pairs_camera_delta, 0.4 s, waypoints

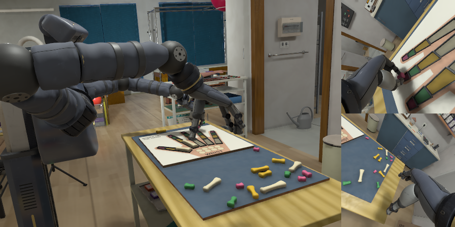R 108 47 695, 8 97 23, 94 -15 31, 96, tips 15 -12 123, 21 106 124, 4 106 125, -13 107 122, -28 104 102. L 143 62 1456, 4 91 41, -98 12 -17, 3, tips 16 -33 124, 16 -58 125, 7 -45 63, -10 -43 56, -22 -42 51. Base. Camera 463, -8 -97 -23

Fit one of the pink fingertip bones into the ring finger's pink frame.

R: position x=+0 y=+0 z=+0 | L: position x=+1 y=+2 z=+0 grip=-3 thumb thumb_x=+1 thumb_y=-10 thumb_z=-3 index index_x=+2 index_y=+10 index_z=-3 middle middle_x=+0 middle_y=+0 middle_z=+0 ring ring_x=+0 ring_y=+0 ring_z=+0 little little_x=+0 little_y=+0 little_z=+0 | base forward=+0 left=+0 turn_left=+0.0
